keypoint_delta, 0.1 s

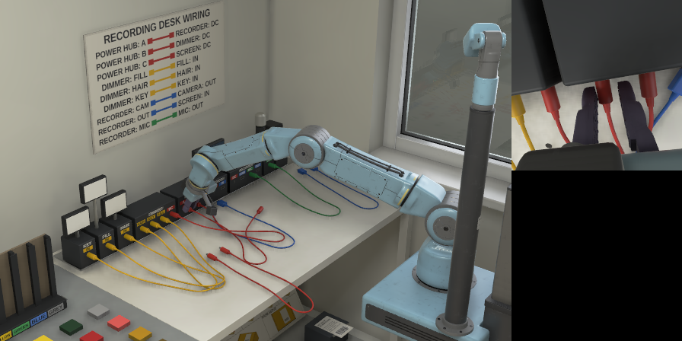R -200 1107 2163, -35 89 29, 63 0 78, 20. Base. Camera 1155, 0 41 91, 100 -1 0

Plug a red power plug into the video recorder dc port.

R501496498496500495504500505 B500500500
